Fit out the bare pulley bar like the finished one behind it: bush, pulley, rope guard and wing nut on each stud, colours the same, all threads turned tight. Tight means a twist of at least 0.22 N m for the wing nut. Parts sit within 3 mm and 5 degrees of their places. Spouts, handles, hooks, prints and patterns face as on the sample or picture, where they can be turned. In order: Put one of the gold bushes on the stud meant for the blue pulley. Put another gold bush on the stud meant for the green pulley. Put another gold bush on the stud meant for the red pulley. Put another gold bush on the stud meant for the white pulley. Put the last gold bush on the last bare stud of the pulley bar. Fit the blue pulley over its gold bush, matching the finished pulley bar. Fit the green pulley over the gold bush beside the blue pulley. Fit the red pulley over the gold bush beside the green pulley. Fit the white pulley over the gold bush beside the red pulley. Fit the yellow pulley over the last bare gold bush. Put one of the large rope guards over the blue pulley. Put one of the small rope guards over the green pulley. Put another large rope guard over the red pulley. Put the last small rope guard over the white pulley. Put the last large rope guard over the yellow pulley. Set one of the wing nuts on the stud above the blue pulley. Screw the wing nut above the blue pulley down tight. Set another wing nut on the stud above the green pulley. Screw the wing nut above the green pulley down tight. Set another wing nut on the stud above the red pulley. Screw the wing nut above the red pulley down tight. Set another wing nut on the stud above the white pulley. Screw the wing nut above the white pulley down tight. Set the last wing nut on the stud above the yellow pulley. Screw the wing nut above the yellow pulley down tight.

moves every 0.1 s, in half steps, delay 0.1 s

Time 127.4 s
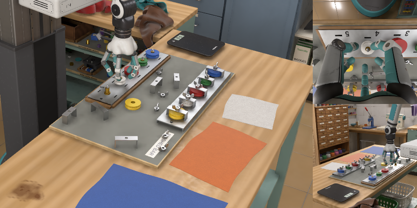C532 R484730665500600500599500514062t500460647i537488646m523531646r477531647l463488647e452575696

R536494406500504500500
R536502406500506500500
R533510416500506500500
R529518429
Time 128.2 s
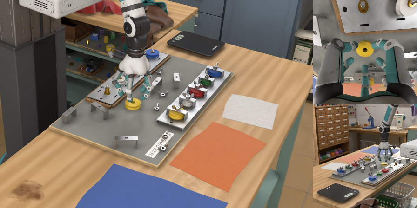C532 R494735639500600500600500509065t500460647i538488646m524533646r477532647l462487647e457587682

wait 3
R498498502
hold
R498498502
hold
hold
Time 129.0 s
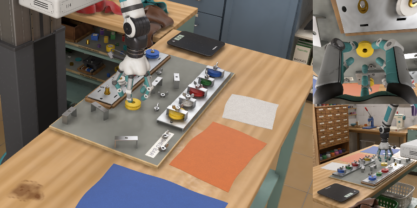C532 R494735640500600500600500509065t500460647i538488646m524533646r477532647l462487647e457587682

R498510502t500502500i499500500m499499500r501499500l502501500
R498522502i498500500m499498500r501498500
R498534500t500506498i493502498m495494498r504493498l508503498
R498536500t500501500i498501500m499499500r501499500l501500500
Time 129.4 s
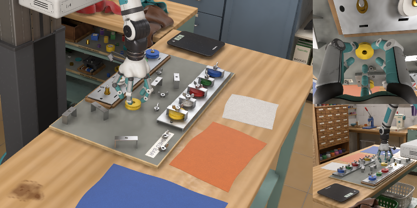C532 R495739640500600500600500509060t500462646i536488646m522531646r478530646l465489646e459590681

R498532500
R498520500
R498510500
Rl499500500
